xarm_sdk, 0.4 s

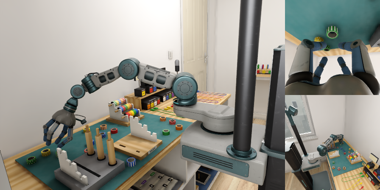R 698 415 871, 16 56 -81, -53 74 41, 56, tips 0 -38 158, 37 0 157, 0 37 158, -37 0 158. Base. Camera -181 799 1294, 61 -75 -26, -78 -62 -7
arm.set_servo_cartesian([697.6, 414.5, 871.4, 153.2, 24.4, -156.3])
arm.set_gripper_position(298)
arm.move_thumb(0.0, -38.2, 157.8)
arm.move_index(36.8, 0.0, 157.5)
arm.move_middle(0.0, 37.0, 157.8)
arm.move_ring(-37.1, 0.0, 158.0)
base.move(0.0, 0.0, 0.0)

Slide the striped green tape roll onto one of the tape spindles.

arm.set_servo_cartesian([697.6, 413.4, 827.3, 153.2, 24.4, -156.3])
arm.set_gripper_position(374)
arm.move_thumb(0.0, -44.9, 157.6)
arm.move_index(45.2, 0.0, 157.3)
arm.move_middle(0.0, 44.9, 157.6)
arm.move_ring(-45.0, 0.0, 157.8)
